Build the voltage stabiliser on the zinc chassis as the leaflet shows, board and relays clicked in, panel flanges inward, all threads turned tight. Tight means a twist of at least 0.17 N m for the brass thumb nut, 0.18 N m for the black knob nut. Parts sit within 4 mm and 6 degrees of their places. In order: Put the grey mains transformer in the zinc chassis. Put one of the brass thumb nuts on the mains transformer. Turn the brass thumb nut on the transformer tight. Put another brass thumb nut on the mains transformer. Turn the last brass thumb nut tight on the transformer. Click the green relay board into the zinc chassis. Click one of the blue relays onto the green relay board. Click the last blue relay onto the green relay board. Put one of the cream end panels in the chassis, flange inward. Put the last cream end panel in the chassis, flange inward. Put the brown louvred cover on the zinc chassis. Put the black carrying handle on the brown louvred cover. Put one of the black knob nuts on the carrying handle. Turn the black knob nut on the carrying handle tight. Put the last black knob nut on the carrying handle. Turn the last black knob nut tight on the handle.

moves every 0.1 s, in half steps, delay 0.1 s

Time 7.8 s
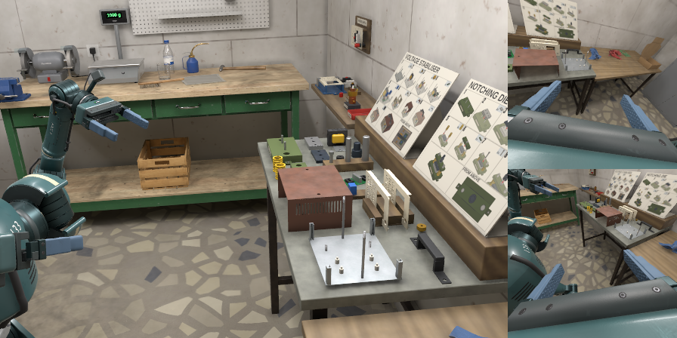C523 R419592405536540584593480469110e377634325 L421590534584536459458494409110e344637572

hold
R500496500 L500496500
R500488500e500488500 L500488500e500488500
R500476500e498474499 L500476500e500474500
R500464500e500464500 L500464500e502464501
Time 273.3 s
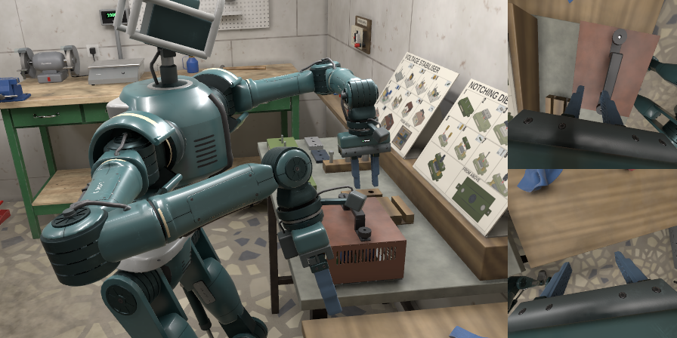C523 R524621405529594481502479402080e440583386 L561623512509599491401508491031e547575587

L526488621493452492500
L526486621494452490500
L528486622495452488500e440502600
L528486622497452489500e438502587
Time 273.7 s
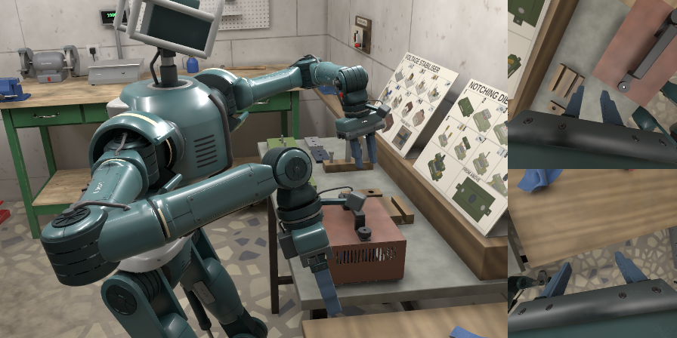C523 R524621405529594481502479402080e440583386 L566620535518598490409513460031e537576612

L526488621497452489500e433506578
L526488616497454487500e438512565
L523488604498458490500e444510552
L518490579499468493500
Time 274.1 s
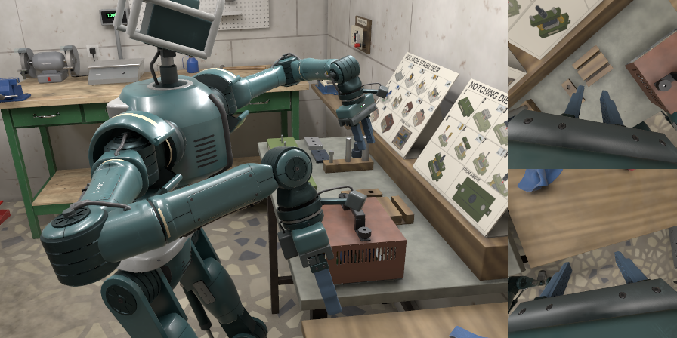C523 R524621405528594481502479402080e440583386 L572617561530595496431518430031e523578630

L512494551500480496500
L506496523
L501500507501498498500
hold
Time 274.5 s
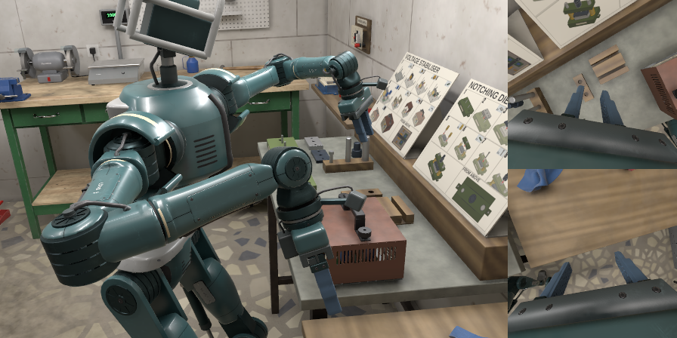C523 R524621405528594481502479402080e440583386 L575616574534594500444520420031e516579636

hold
hold
hold
hold
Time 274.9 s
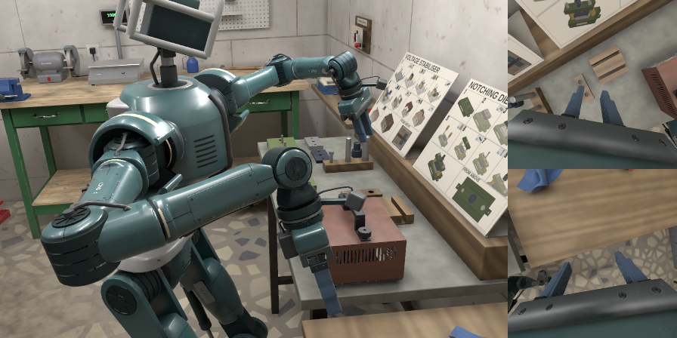C523 R524621405528594481502479402080e440583386 L575616574534594501444521420031e516579636

hold
hold
hold
hold
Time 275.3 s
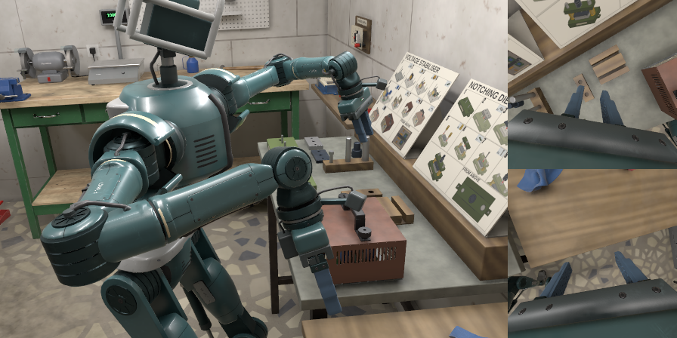C523 R524621405528594481502479402080e440583386 L575616574534594501444521420031e516579636

done
